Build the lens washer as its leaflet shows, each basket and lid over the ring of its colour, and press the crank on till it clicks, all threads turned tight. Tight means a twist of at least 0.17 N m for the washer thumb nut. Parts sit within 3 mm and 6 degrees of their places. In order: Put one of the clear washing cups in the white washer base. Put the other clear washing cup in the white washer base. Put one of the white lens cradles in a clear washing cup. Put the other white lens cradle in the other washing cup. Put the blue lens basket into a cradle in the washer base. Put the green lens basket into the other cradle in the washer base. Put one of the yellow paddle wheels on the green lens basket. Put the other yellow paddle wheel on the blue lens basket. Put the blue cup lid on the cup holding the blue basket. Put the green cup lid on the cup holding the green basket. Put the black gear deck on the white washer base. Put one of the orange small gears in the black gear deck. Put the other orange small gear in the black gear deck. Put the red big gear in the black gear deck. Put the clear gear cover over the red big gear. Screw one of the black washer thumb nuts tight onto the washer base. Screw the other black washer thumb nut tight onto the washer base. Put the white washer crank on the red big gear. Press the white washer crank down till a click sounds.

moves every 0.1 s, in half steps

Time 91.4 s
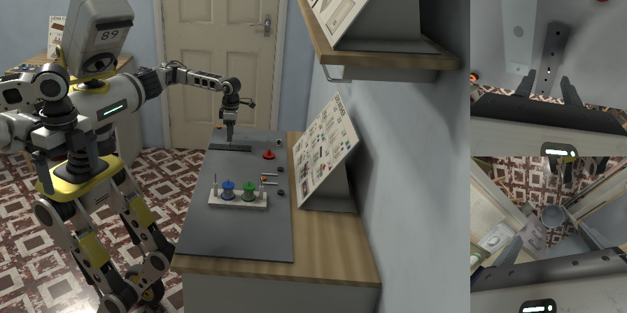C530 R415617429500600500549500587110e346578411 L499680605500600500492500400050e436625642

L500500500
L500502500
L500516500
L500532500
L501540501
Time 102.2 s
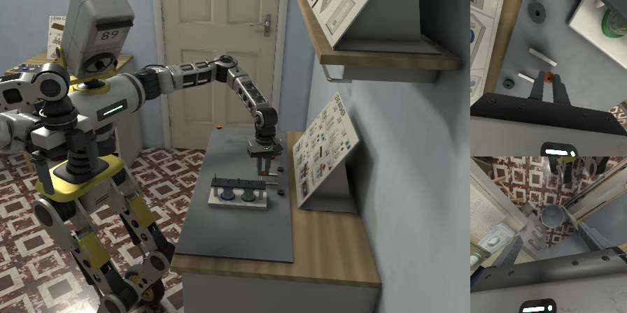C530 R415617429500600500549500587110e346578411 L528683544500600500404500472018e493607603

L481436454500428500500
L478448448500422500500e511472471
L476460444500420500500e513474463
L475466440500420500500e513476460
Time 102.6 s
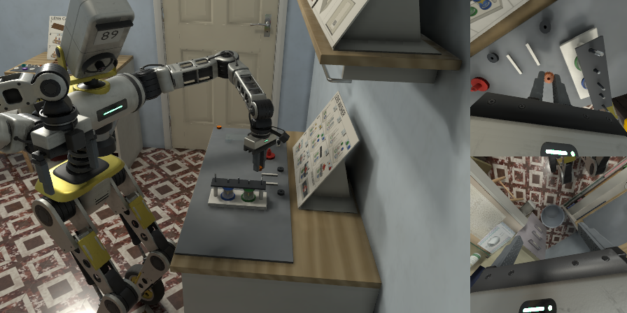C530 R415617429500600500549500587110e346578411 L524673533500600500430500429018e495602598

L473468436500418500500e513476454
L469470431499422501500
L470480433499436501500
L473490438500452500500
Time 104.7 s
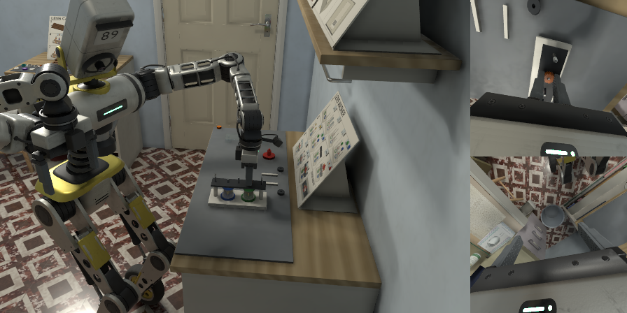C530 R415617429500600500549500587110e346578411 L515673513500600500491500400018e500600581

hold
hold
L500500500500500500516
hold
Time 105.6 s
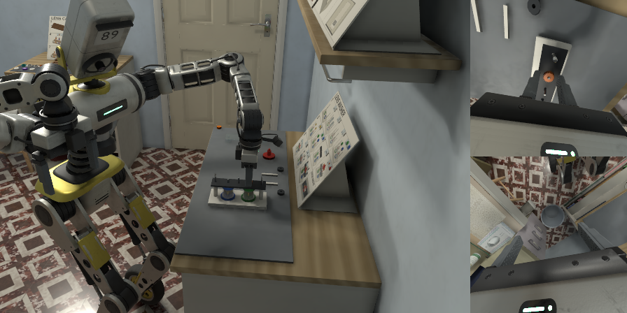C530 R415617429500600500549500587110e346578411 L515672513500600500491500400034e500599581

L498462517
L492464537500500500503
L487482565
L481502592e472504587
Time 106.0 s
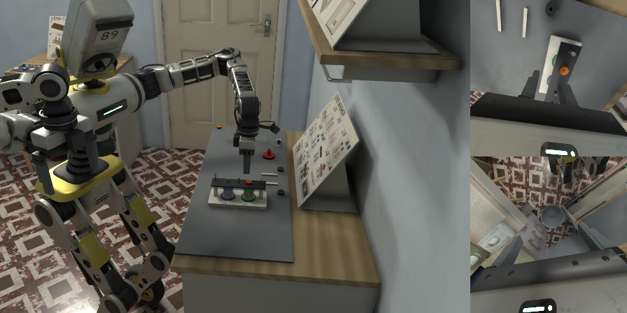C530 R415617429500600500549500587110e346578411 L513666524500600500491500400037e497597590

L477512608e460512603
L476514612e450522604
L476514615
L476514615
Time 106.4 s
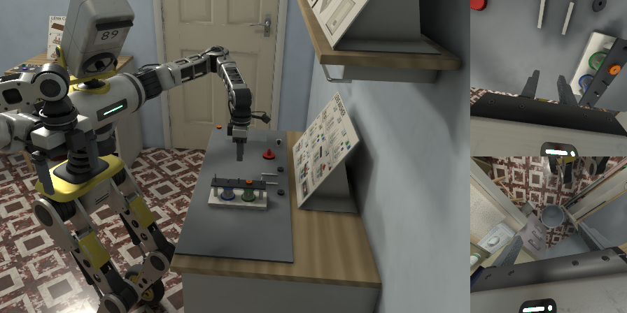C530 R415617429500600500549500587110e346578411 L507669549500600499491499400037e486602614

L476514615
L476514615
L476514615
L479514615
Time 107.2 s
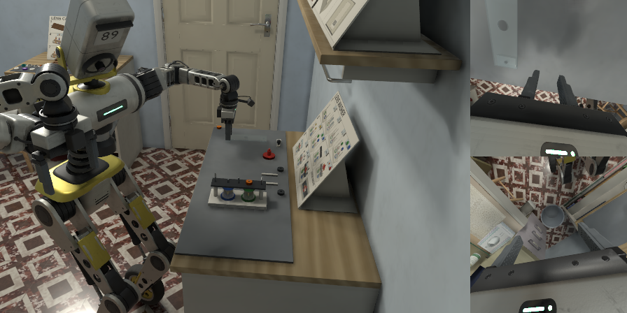C530 R415617429500600500549500587110e346578411 L496676600500600499491499400037e440625641

L477514617e414524503
L477514617e424516499
L476514615e435510496
L476514615e446504496
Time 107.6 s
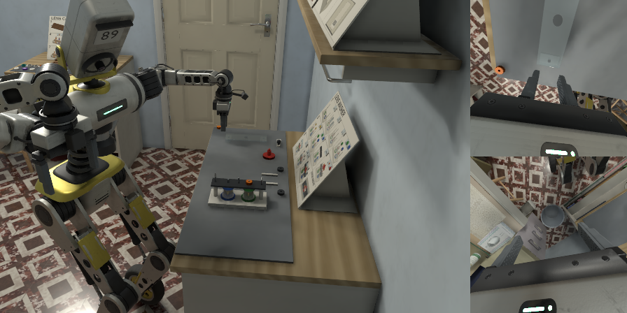C530 R415617429500600500549500587110e346578411 L491679625500600499491499400037e422630641

L476514615e460502495
L477512611e470498496
L481512595e483496498
L485514577e490498499
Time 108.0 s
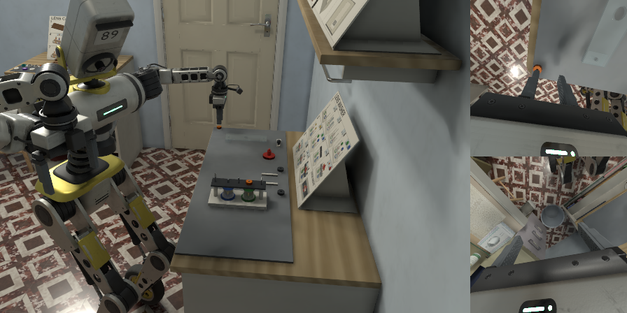C530 R415617429500600500549500587110e346578411 L486682648500600499491499400037e415630640

L491518547e496502499
L498520520
L500512506
hold
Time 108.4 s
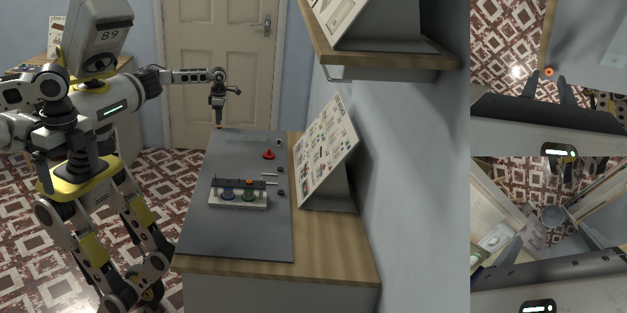C530 R415617429500600500549500587110e346578411 L485685653500600500491500400037e414630640

L501500499
hold
hold
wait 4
L501510499
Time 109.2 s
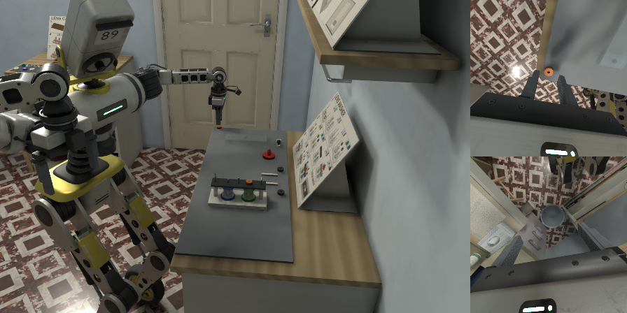C530 R415617429500600500549500587110e346578411 L486685652500600500491500400037e414630640

L501520499
L501524501
L500522500
L500518500
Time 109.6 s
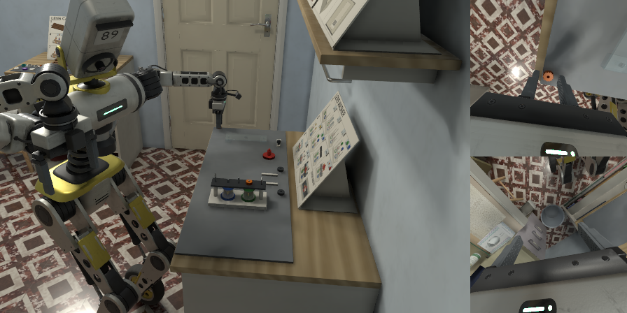C530 R415617429500600500549500587110e346578411 L486690652500600500491500400037e415631640

L500514500
L500508500
L500504500
hold
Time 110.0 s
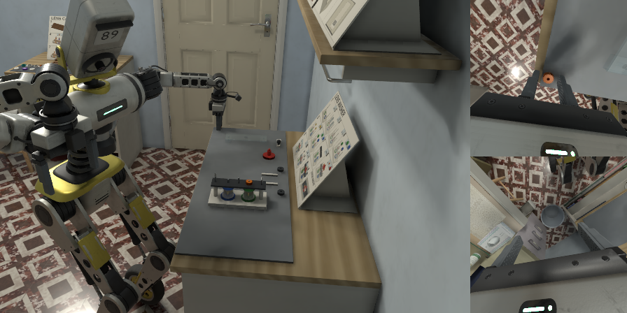C530 R415617429500600500549500587110e346578411 L486692652500600500491500400037e415631640

L500500500501500501473
hold
L500500500500500500500
hold
hold
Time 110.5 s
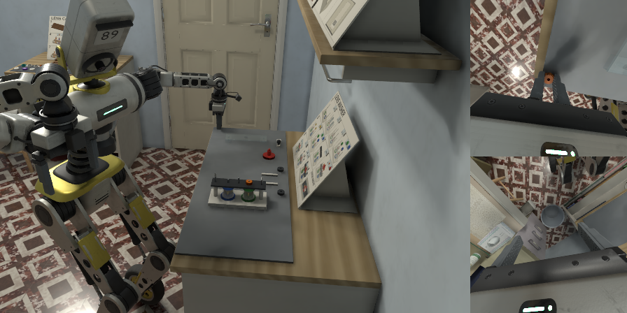C530 R415617429500600500549500587110e346578411 L486692652500600500491500400017e415631640

hold
L500484497e499504499
L501468487
L503456459
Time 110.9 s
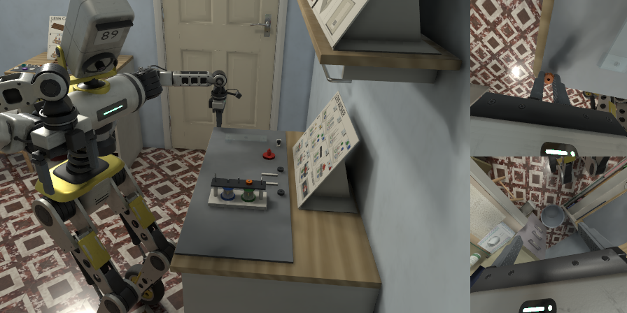C530 R415617429500600500549500587110e346578411 L486687650500600500491500400017e415631640

L507448429
L509456404e509496503
L512472389e521486507
L512482384e533478509
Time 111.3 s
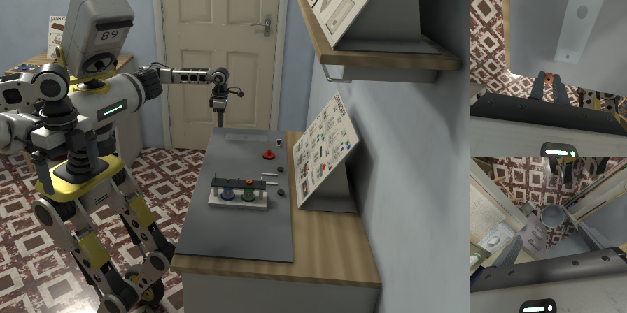C530 R415617429500600500549500587110e346578411 L488679628500600501491501400017e416628641

L510486382e543484508
L510486382e557494504
L511486381
L511486381
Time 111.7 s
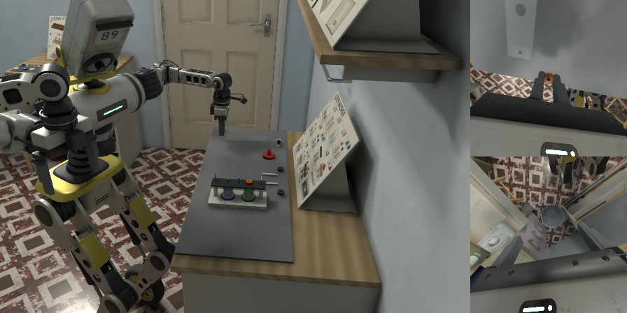C530 R415617429500600500549500587110e346578411 L490675602500600501491501400017e429625642

L513488382
L513488382e606478485
L511486381
L511484381
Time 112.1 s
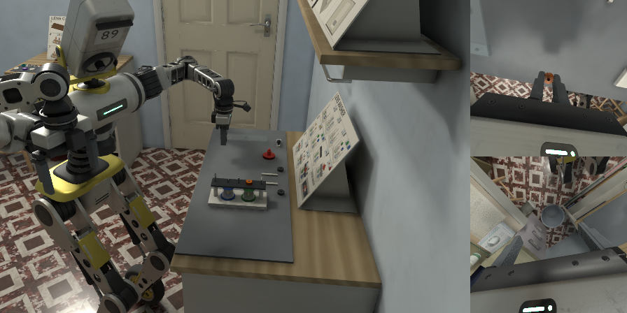C530 R415617429500600500549500587110e346577411 L493672576500600501491501400017e453619638

L510486382
L512488384
L511488381
L513486379
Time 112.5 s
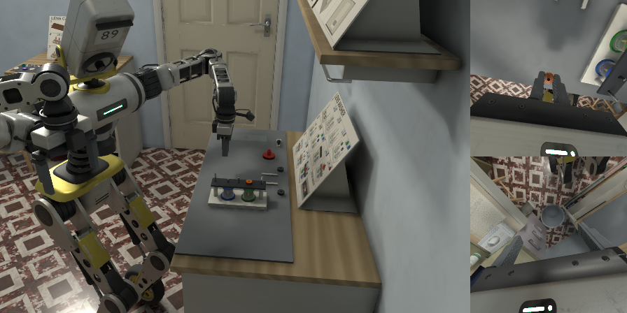C530 R415617429500600500549500587110e346577411 L495670550500600501491501400017e479607622

L513486379
L513486382e567460390
L513488385
L512492401
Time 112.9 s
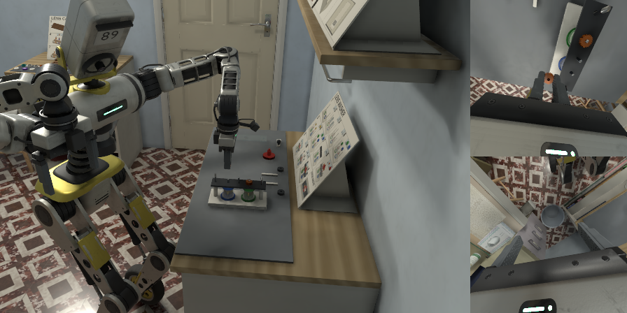C530 R415617429500600500549500587110e346578411 L497667524499600501491501400017e495598597

L508500419
L506506448
L504508470
L501506487
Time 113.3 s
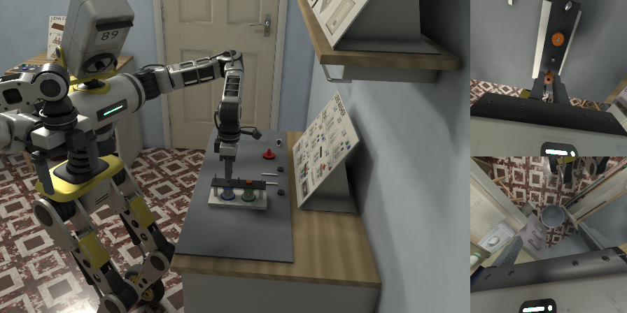C530 R415617429500600500549500587110e346578411 L498668514500600500491500400017e499598585

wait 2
L501500501
hold
L500502500
L500504500
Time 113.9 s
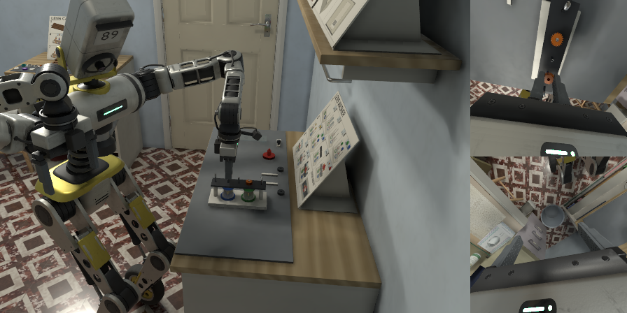C530 R415617429500600500549500587110e346578411 L498669514500600500491500400017e499598584

L500506500
L500510500
L500512500
L500510500
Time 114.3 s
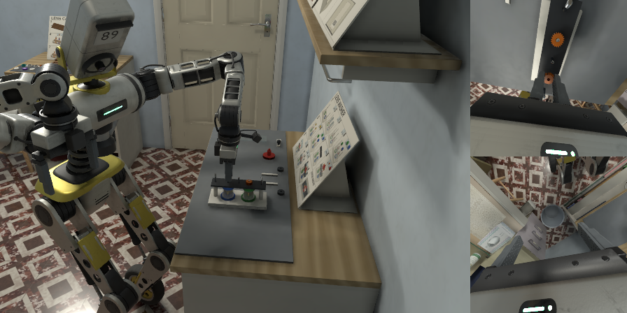C530 R415617429500600500549500587110e346578411 L498671514500600500491500400017e499599584

L500510500
L500512500
L500512500
L499512501
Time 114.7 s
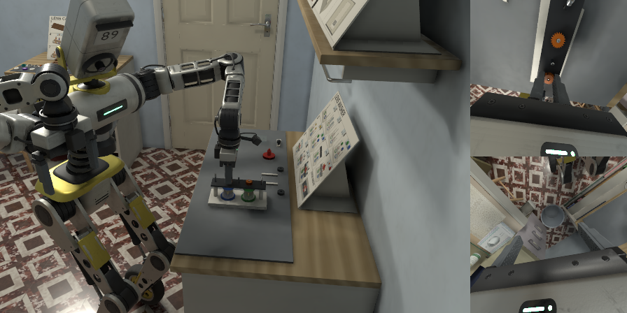C530 R415617429500600500549500587110e346578411 L498673514500600500491500400017e499600584

L499510501
hold
hold
hold
L500502500500500500516
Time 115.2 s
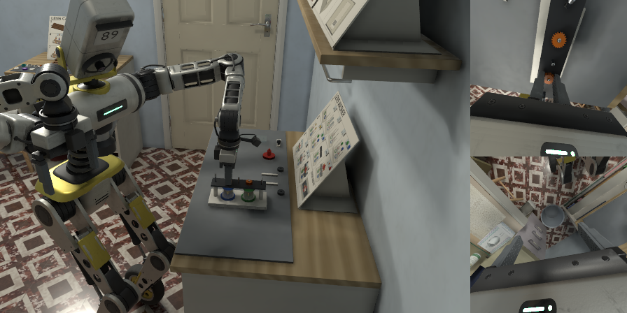C530 R415617429500600500549500587110e346578411 L498674514500600500491500400017e499601584

hold
L501500499
L500486500
L501470501
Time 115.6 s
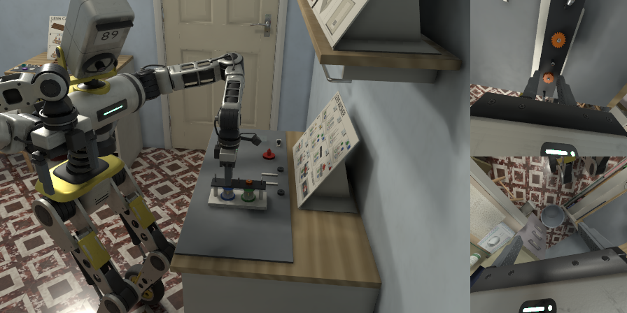C530 R415617429500600500549500587110e346578411 L498672514500600500491500400033e499600584

L509456517
L519448535
L533464562
L546494588e472506578
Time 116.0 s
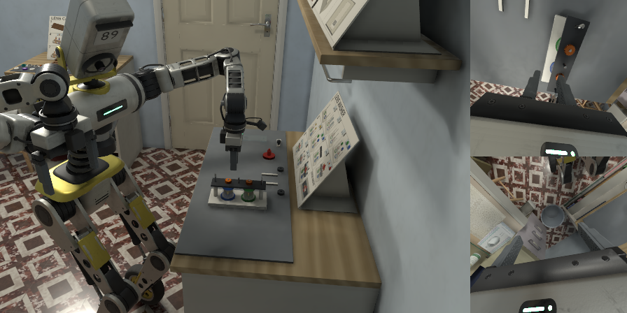C530 R415617429500600500549500587110e346578411 L504664524500600500491500400033e496598593

L555512602e465514586
L558518608
L556520609
L556520609
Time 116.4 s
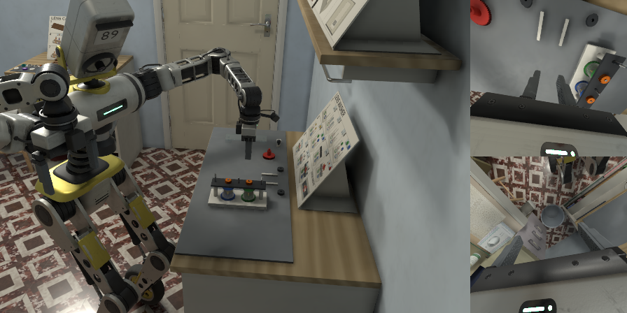C530 R415617429500600500549500587110e346578411 L516668548499600500491500400033e488603612

L558520608
L558520608
L556520606
L555518605
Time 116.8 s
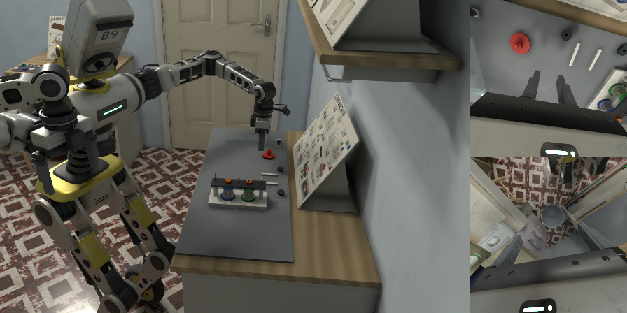C530 R415617429500600500549500587110e346578411 L529672572499600500491500400033e479608622

L550518595
L541520578
L528522552
L515520528
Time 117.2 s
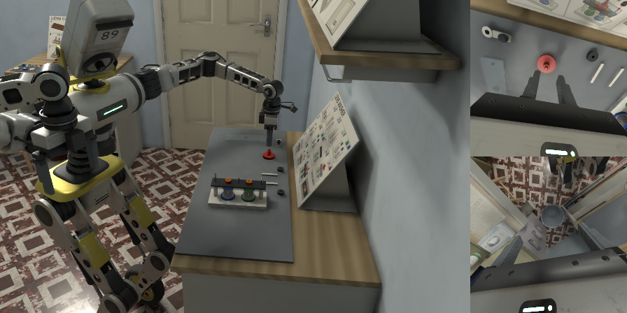C530 R415617429500600500549500587110e346578411 L537677587499600500491500400033e476610625

L506514511
L503506503
hold
hold
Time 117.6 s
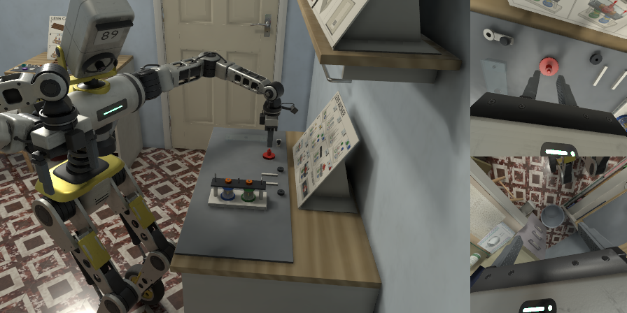C530 R415617429500600500549500587110e346578411 L538678588500600500491500400033e477610625

L501516499
L501532499
L500538500e507498493
L500538500
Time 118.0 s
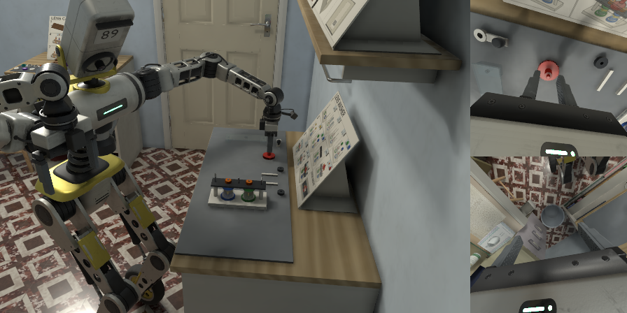C530 R415617429500600500549500587110e346577411 L538685588500600500491500400033e478610624

L500530500
L500522500
L500512500
L500506500
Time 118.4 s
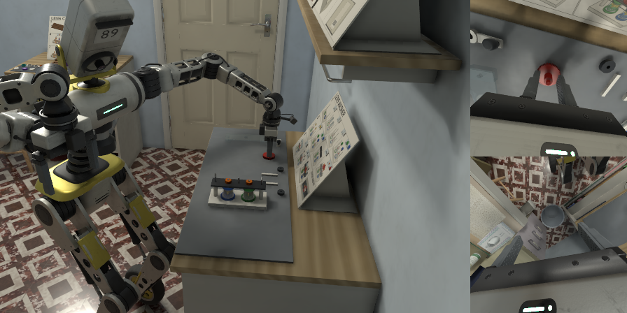C530 R415617429500600500549500587110e346577411 L538689588500600500491500400033e479611623

hold
hold
L500500500500500500475
hold
hold
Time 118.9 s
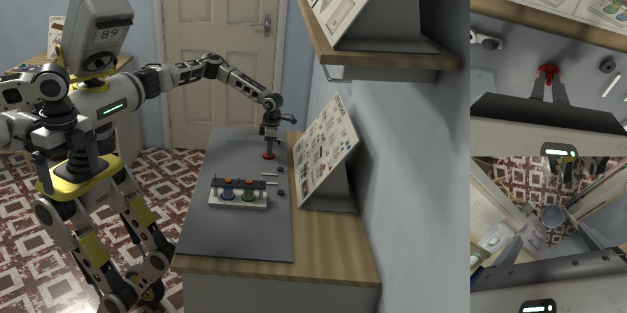C530 R415617429500600500549500587110e346577411 L538689588500600500491500400015e479611622

hold
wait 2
L499486499
L496468490
L487450468
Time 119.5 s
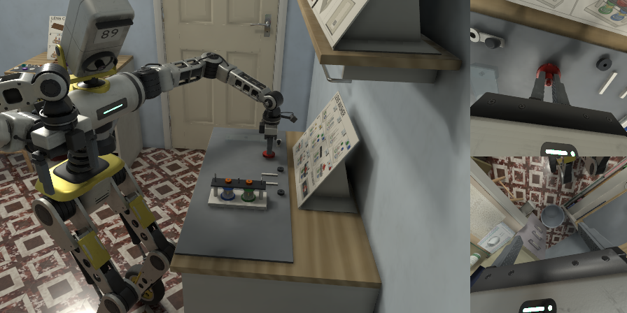C530 R415617429500600500549500587110e346577411 L537686587500600500491500400015e478610623

L477440443
L467444419
L460454403e519480477
L457464398
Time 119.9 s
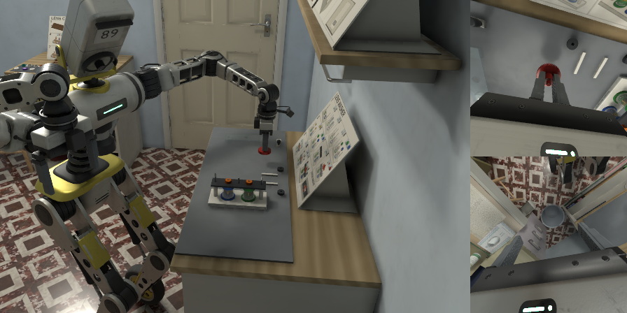C530 R415617429500600500549500587110e346577411 L530674570500600500491500400015e480607621

L458468396
L458472396
L457472395
L457472395e538474437
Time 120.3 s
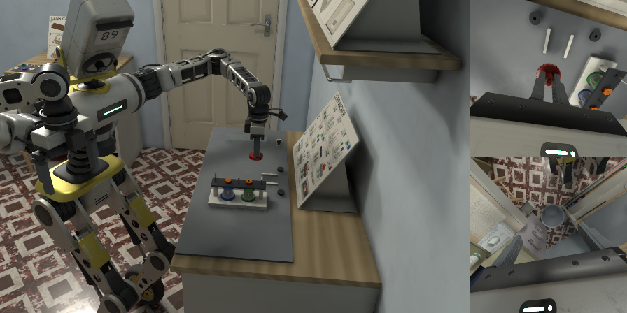C530 R415617429500600500549500587110e346578411 L521667547500600500491500400015e488603611

L457472395e535466431
L458474396
L458478399
L464488413
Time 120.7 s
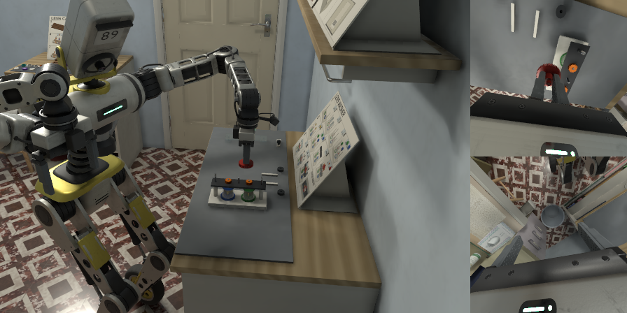C530 R415617429500600500549500587110e346578411 L511661524500600501491501400015e496597594

L472500431
L482510455
L492514479
L497510494
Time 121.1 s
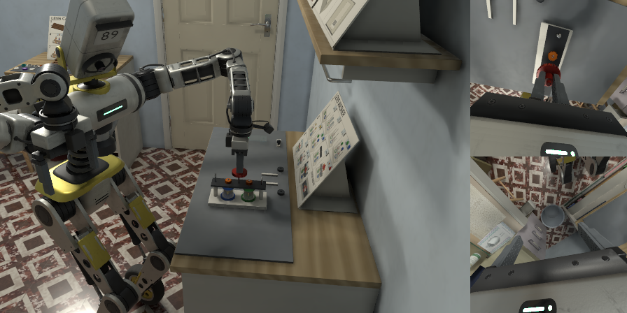C530 R415617429500600500549500587110e346578411 L507662514500600501491500400015e498596584

hold
L500500500
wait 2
L500502500
L500506500
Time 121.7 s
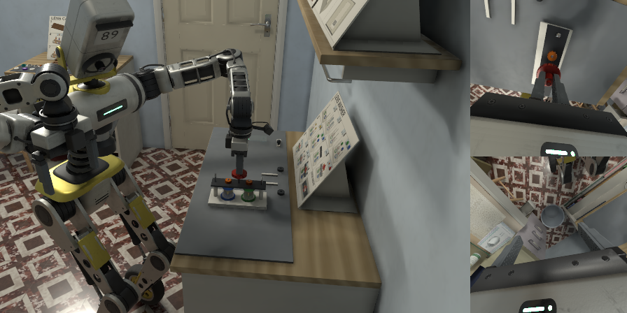C530 R415617429500600500549500587110e346578411 L507664513500600500491500400015e499597584

L499510499
L499510499
L499510501
L500512503
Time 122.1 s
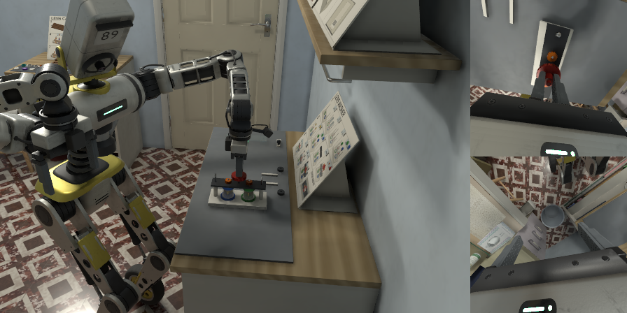C530 R415617429500600500549500587110e346578411 L507666513500600500491500400015e499597584

L500512500
L500512500
L500510500
L500510500
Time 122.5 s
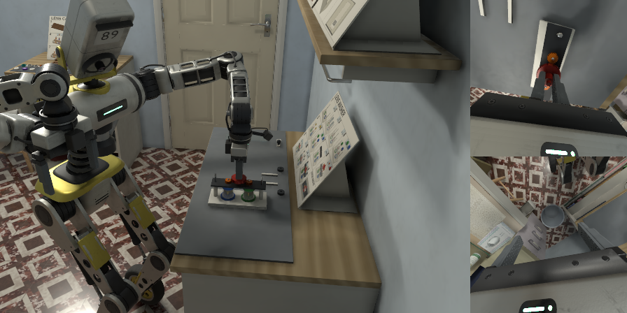C530 R415617429500600500549500587110e346578411 L507668514500600500491500400015e499599584

L500510500
L500512500
L500512500
L500508500
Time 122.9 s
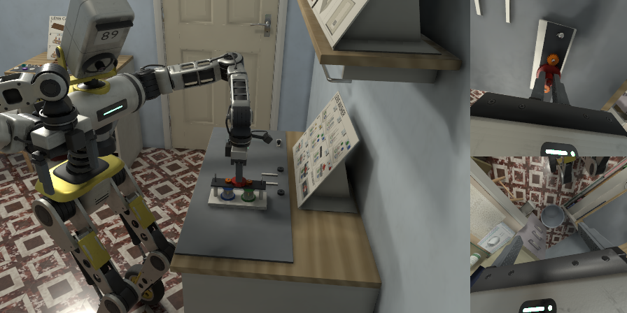C530 R415617429500600500549500587110e346578411 L507671514500600500491500400015e499600583

hold
hold
L500500500500500500515
hold
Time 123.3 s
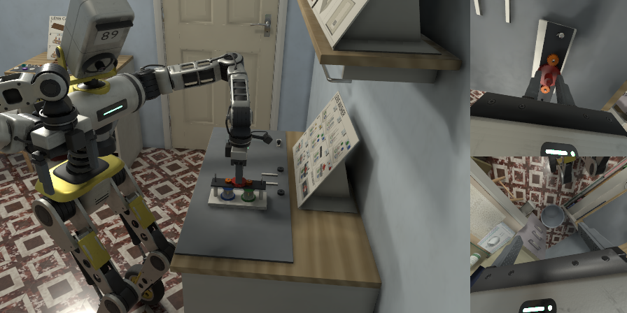C530 R415617429500600500549500587110e346578411 L507671514500600500491500400029e499600583

hold
hold
L500492500
L500476500
L502456507
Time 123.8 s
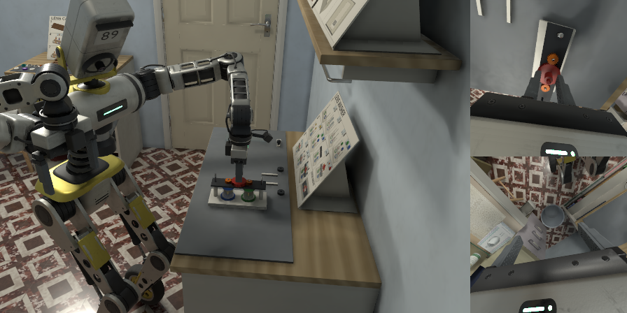C530 R415617429500600500549500587110e346578411 L507669514500600500491500400030e499599584

L502436524e488472527
L504440548500500500540e481474549
L506472578
L508502602500498500500
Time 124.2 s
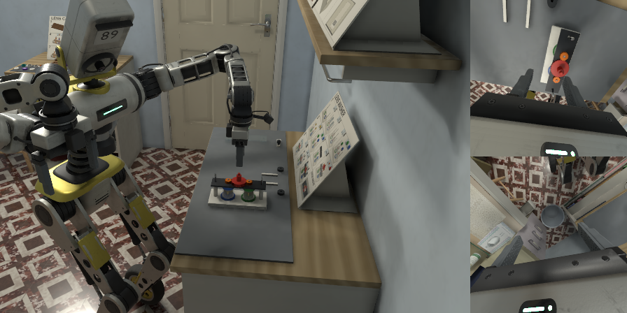C530 R415617428500600500549500587110e346578411 L508658524500600500491500400070e495595595

L510518614
L510526620
L508530621
L508530621501498501500
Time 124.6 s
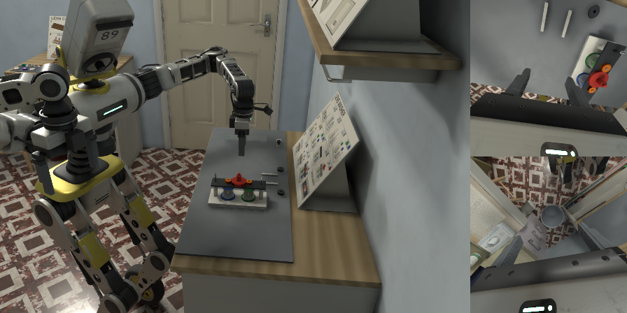C530 R415617429500600500549500587110e346578411 L510663550500600499492499400070e483604618

L510528623
L510528623
L511528621
L511528621501498499500
